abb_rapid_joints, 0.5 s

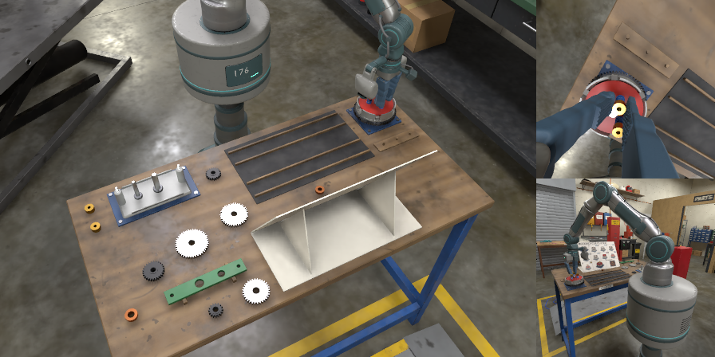R joints -25 46 92 0 42 -167, 580 252 86, 0 0 -100, 21 -98 0, 18. Torso joints 274. Base. Camera 1384 -624 1084, -55 32 -77, 52 86 -1
MoveAbsJ [-24.7,46.3,91.8,-0.2,41.6,-167.4], vmax, fine, tool0;
g_MoveTo 18.0;
Set_torso [274.4];
Set_base [0.0,0.0,0.0];

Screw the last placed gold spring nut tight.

MoveAbsJ [-25.0,45.7,93.1,0.2,40.6,-129.8], vmax, fine, tool0;
g_MoveTo 0.0;
